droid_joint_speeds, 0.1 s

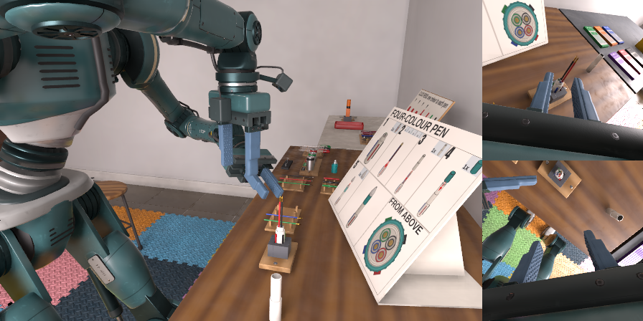R joints 98 12 -96 98 -83 85 -149, 400 22 210, 1 0 -100, 81 -59 0, 60. L joints 1 49 -28 125 -134 28 7, 433 129 122, 65 -65 -40, -64 -75 16, 28. Torso joints 388. Base. Camera 569 -506 377, -29 92 -28, 96 30 -1

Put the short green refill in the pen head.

[0.00, 0.00, 0.00, 0.00, 0.00, 0.00, 0.00, 0.45, 0.80, -0.03, -0.10, -0.02, 0.27, 1.81, 0.92, 0.75, -0.002, 0.000, 0.000, 0.00]
